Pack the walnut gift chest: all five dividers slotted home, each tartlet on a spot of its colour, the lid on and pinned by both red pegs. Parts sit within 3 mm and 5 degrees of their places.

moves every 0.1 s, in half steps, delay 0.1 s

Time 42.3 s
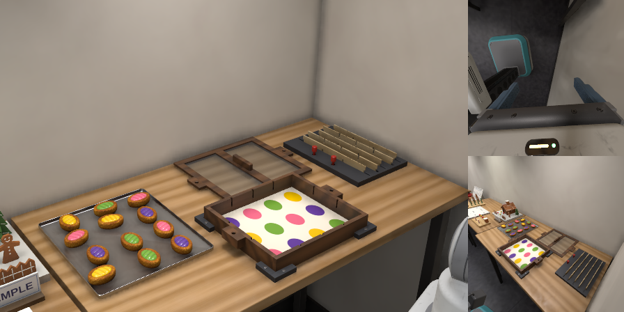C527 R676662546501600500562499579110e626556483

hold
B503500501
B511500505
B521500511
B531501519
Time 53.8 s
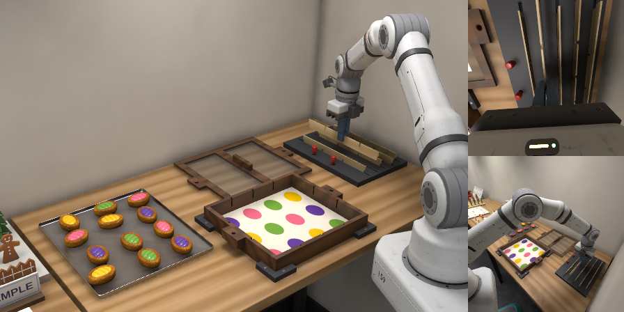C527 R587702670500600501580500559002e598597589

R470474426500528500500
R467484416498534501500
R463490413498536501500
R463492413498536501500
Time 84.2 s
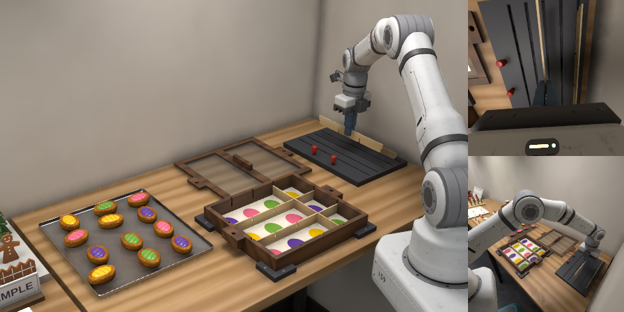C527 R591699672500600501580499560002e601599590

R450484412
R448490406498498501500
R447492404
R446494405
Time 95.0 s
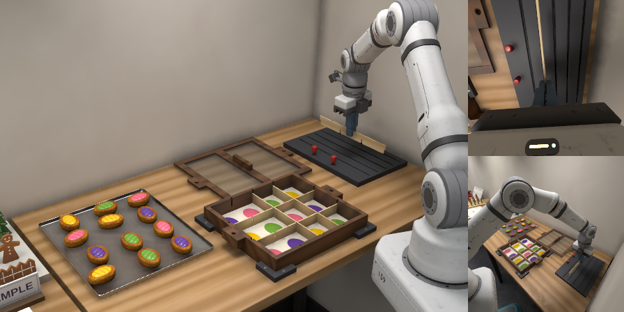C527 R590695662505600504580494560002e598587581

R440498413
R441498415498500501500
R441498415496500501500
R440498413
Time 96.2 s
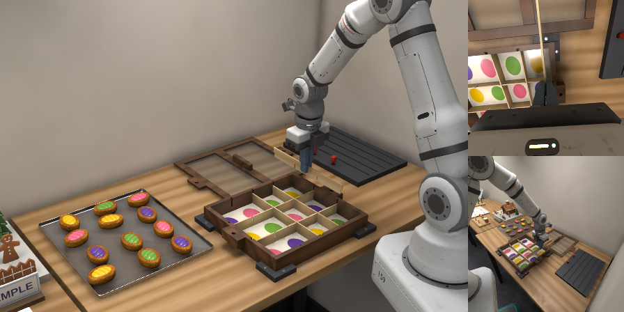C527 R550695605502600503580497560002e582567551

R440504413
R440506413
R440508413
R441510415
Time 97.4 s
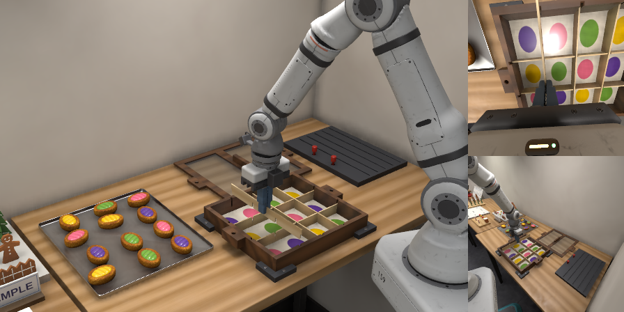C527 R522700565500600501579500561002e567566534

hold
R499510503
R499520503
R499522503
R500518500
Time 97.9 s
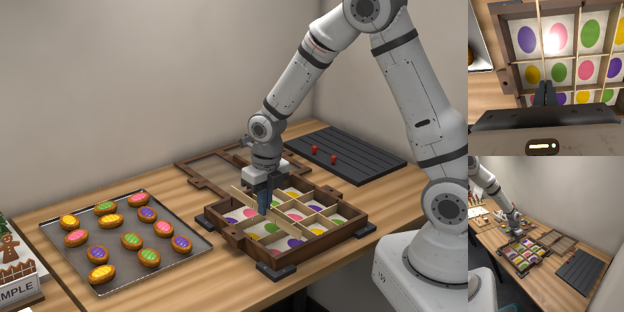C527 R522702566500600501579500561002e566567535

R500516500
R500520500
R500524500
R500526500
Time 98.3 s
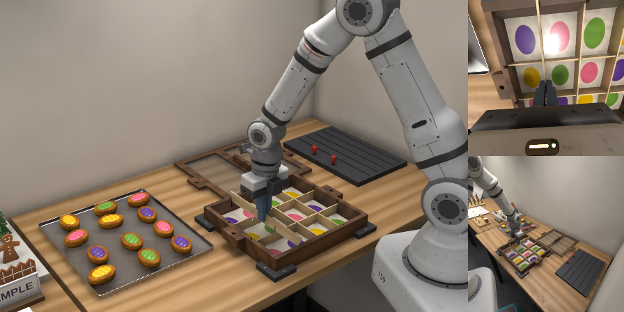C527 R522706566500600501579500561002e563569537

R500524500
R500522500
R500518500
R500516500
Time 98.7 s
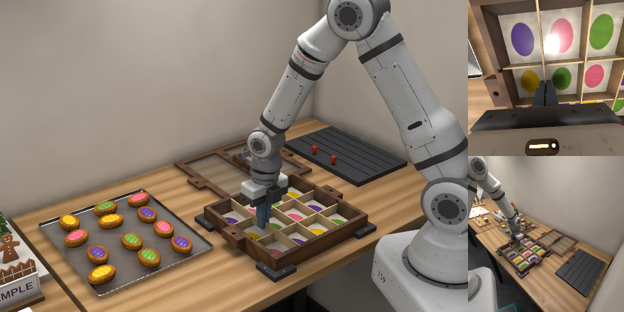C527 R522711566500600501579500561002e560572539

hold
R500502500
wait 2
R500502500500500500520
hold
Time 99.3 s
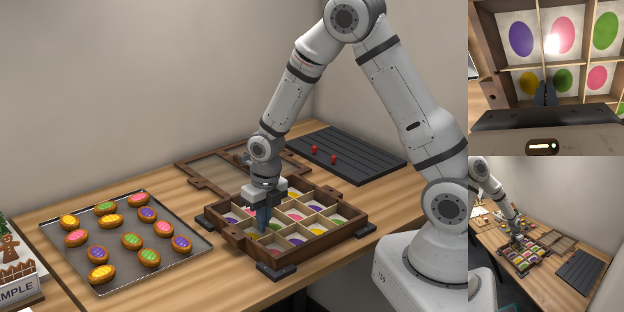C527 R522713566500600501579500561002e559573540

hold
hold
hold
hold
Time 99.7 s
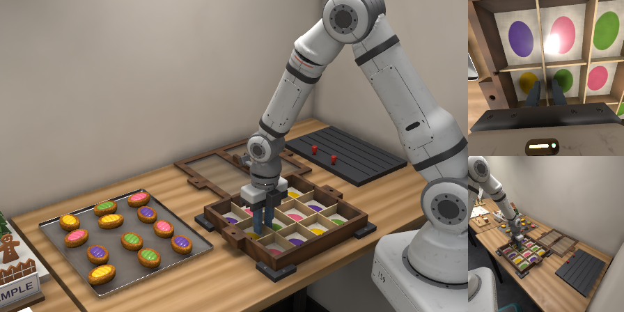C527 R522714566500600501579500561022e559573540

R500492500
R500478500
R502466499
R502456499
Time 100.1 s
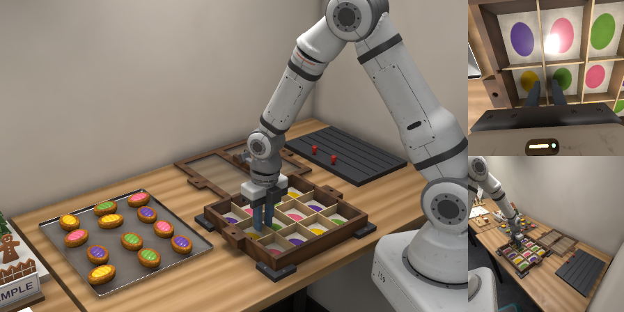C527 R522711566500600501579500561022e560572539

R484454497
R456460488
R427472479500500500529
R410482474
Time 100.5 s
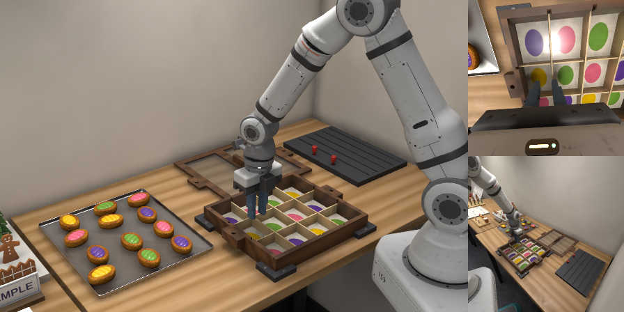C527 R516702564500600501579500561022e563568535

R402490473498502501500
R399494472
R399496472
R401498471
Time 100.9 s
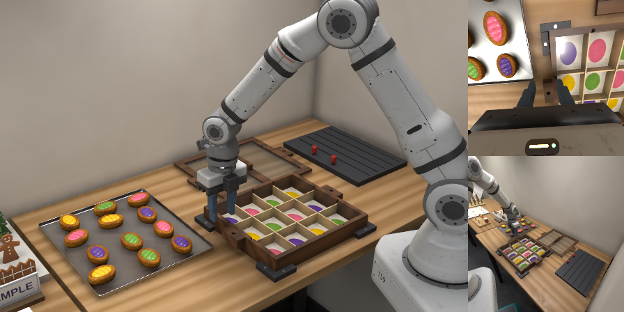C527 R494700558500600500580500560045e554573532

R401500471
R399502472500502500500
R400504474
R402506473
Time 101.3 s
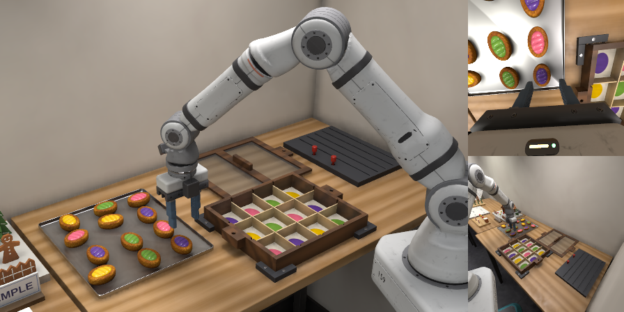C527 R472700553500600500580499559051e542582529

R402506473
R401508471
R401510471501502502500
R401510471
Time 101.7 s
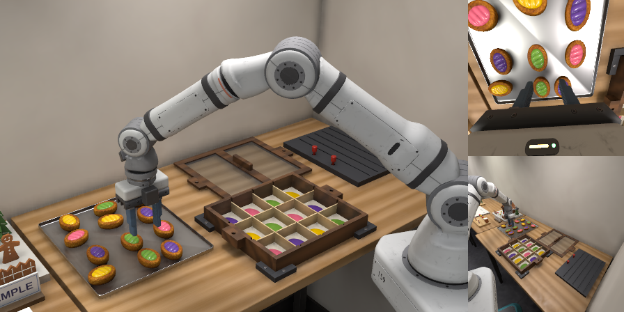C527 R450701547500600500581499559051e530595526

R405512476
R414514477
R432514481
R457512487498502501500
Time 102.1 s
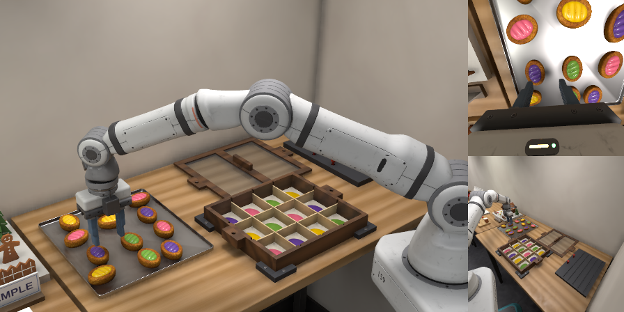C527 R430704541500600501581499559051e518615524

R477508495
hold
hold
hold
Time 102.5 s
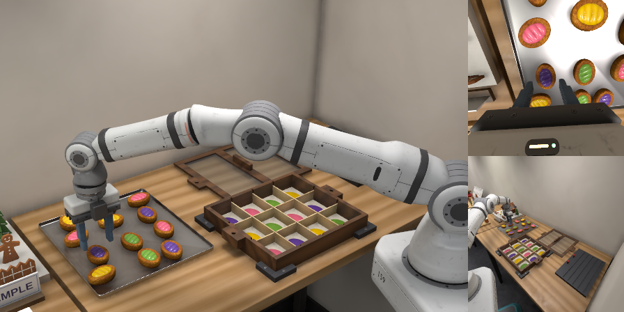C527 R426706540501600500582500558051e515626523

hold
hold
R499504503501496502500
R496510506501494502500
R498518505500496500500
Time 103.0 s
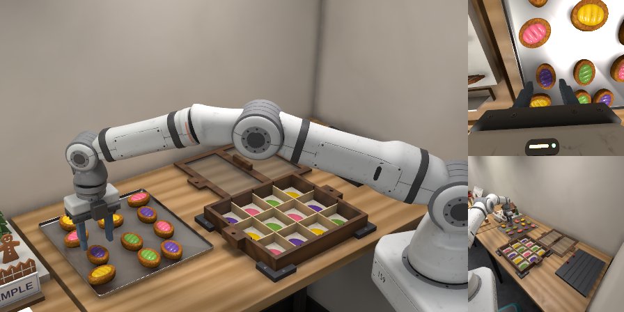C527 R426706540500600500581500559051e515626523

R499524503
R500524500
R500524500500500500497
R500520500
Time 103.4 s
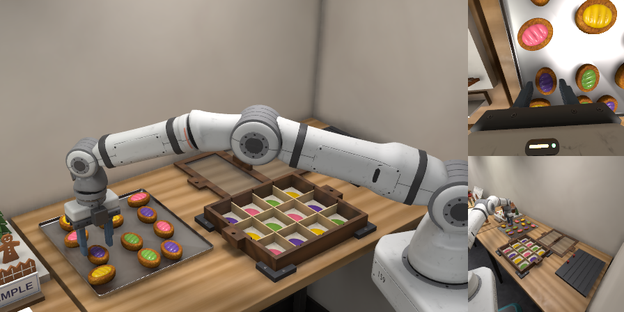C527 R425711541500600500580500560051e514629523

R500514500
R500506500500500500497
hold
R500500500500500500497
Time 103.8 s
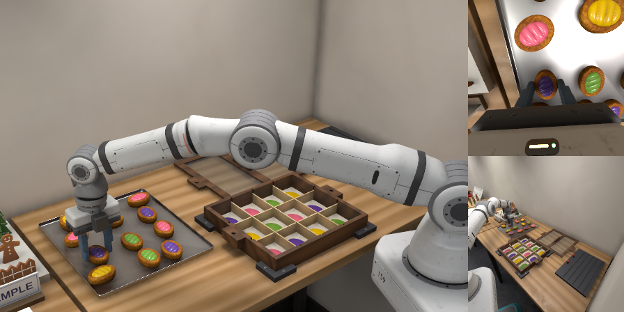C527 R425714541500600500580500560045e514631524

hold
hold
R502500499500500500497
hold
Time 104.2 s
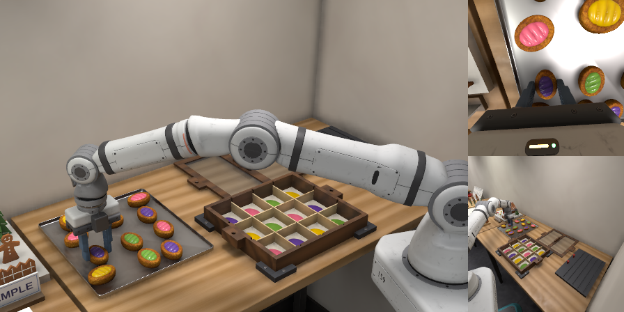C527 R425714541500600500580500560043e514631523

R500498500
R500490500500500500497
R501478502
R501462502
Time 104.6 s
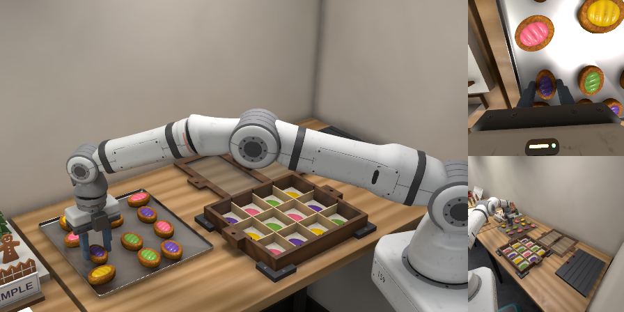C527 R425713541500600500580500560041e514631523

R503452503
R522448509500500500497
R545450520
R569456533
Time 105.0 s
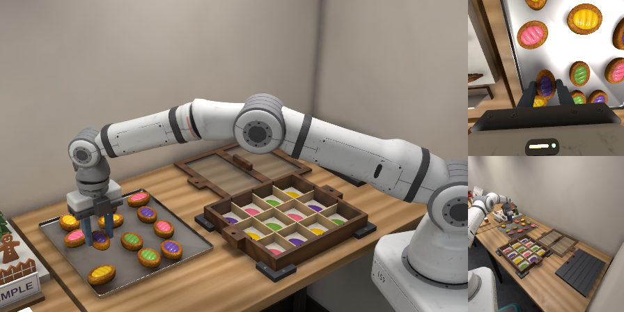C527 R429703543500600500580500560039e516623524

R584470541
R589480543
R592486544
R592490546
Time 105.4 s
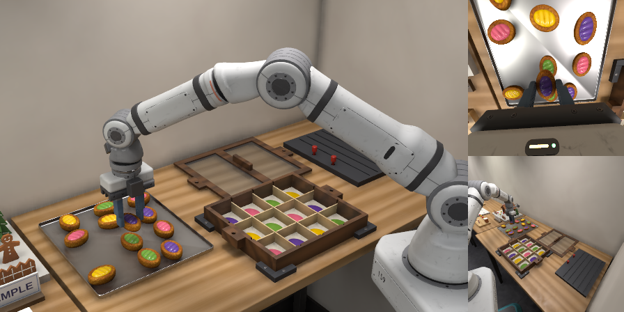C527 R447697551499600500580500560039e527601527

R592492544
R594496544500498500500
R594498544
R592500546
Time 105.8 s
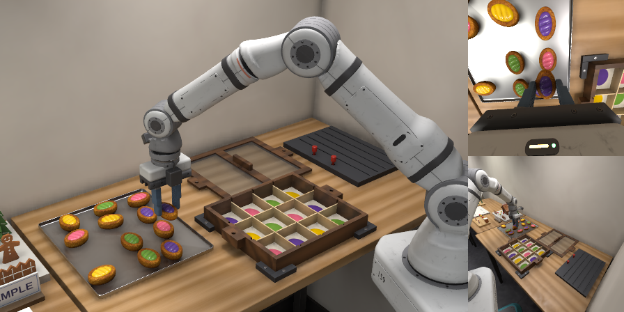C527 R467696561499600500579501561039e538587532

R592504544
R592506544
R590508545502500499500
R584512541
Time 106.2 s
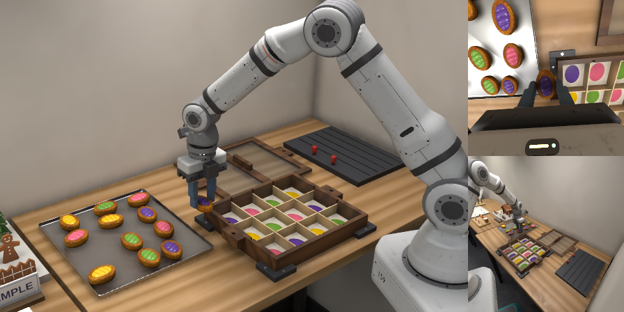C527 R487697570499600500579501561039e549578536

R573514534
R551514525
R529512515
R513506506
